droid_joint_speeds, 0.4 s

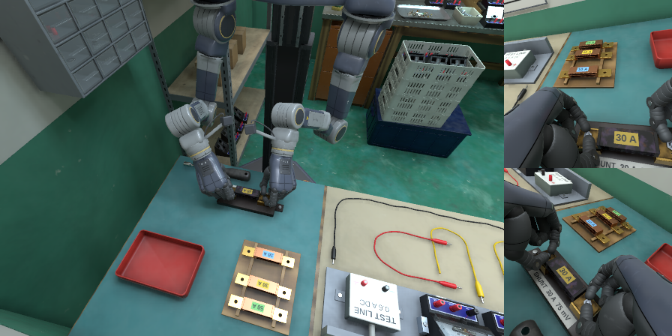R joints 26 22 -36 102 40 -86 0, 461 -60 35, -18 32 -93, 88 48 -1, 0, tips 18 35 106, 19 56 108, 6 43 68, -9 40 61, -21 39 55. L joints -22 11 -11 112 -21 -87 64, 463 37 36, 18 -32 -93, -88 -48 0, 0, tips 17 -36 106, 18 -56 108, 6 -43 66, -10 -40 60, -21 -40 54. Torso joints 522. Base. Camera 847 106 633, -62 -17 -77, -25 97 0

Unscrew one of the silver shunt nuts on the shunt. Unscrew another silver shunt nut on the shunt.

[0.00, 0.05, 0.02, -0.06, 0.13, -0.04, -0.13, 1.00, 0.000, 0.000, 0.000, 0.000, 0.000, 0.000, 0.001, 0.003, -0.010, 0.000, 0.002, -0.006, -0.002, 0.003, -0.009, -0.05, 0.01, -0.03, -0.02, -0.12, -0.07, 0.18, 1.00, 0.000, 0.000, 0.000, 0.000, 0.000, 0.000, 0.000, -0.005, -0.005, 0.000, -0.004, -0.005, -0.002, -0.002, -0.006, 0.000, 0.000, 0.000, 0.000]
